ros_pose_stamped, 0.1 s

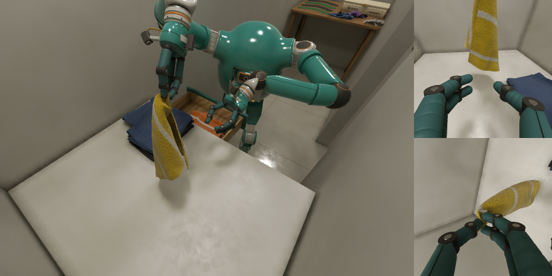R 738 -189 1222, 69 -1 -72, -72 2 -69, 0, tips 0 -8 147, 12 6 148, -12 2 146. L 611 -91 1013, 75 -54 -39, -59 -81 0, 36, tips 0 27 145, 12 -26 147, -12 -26 147. Base. Camera 1078 -16 1490, -64 -13 -76, -23 97 2
right_pose: {position: {x: 0.7382, y: -0.1890, z: 1.2218}, orientation: {x: -0.648, y: 0.663, z: -0.265, w: 0.264}}
right_gripper: {position: 0.0000}
right_thumb: {thumb_x: 0.0000, thumb_y: -0.0078, thumb_z: 0.1465}
right_index: {index_x: 0.0115, index_y: 0.0064, index_z: 0.1475}
right_middle: {middle_x: -0.0115, middle_y: 0.0015, middle_z: 0.1460}
left_pose: {position: {x: 0.6106, y: -0.0914, z: 1.0128}, orientation: {x: 0.792, y: -0.259, z: 0.526, w: 0.169}}
left_gripper: {position: 0.0364}
left_thumb: {thumb_x: 0.0000, thumb_y: 0.0273, thumb_z: 0.1454}
left_index: {index_x: 0.0115, index_y: -0.0261, index_z: 0.1468}
left_middle: {middle_x: -0.0115, middle_y: -0.0263, middle_z: 0.1468}
base: {forward: 0.0000, left: 0.0000, turn_left: 0.000}

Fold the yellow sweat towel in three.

right_pose: {position: {x: 0.7383, y: -0.1891, z: 1.2216}, orientation: {x: -0.648, y: 0.664, z: -0.265, w: 0.264}}
right_thumb: {thumb_x: 0.0000, thumb_y: 0.0082, thumb_z: 0.1386}
right_index: {index_x: 0.0115, index_y: -0.0073, index_z: 0.1416}
right_middle: {middle_x: -0.0115, middle_y: -0.0070, middle_z: 0.1417}
left_thumb: {thumb_x: 0.0000, thumb_y: 0.0274, thumb_z: 0.1454}
left_index: {index_x: 0.0115, index_y: -0.0262, index_z: 0.1467}
left_middle: {middle_x: -0.0115, middle_y: -0.0264, middle_z: 0.1468}
base: {forward: -0.0002, left: 0.0002, turn_left: 0.000}
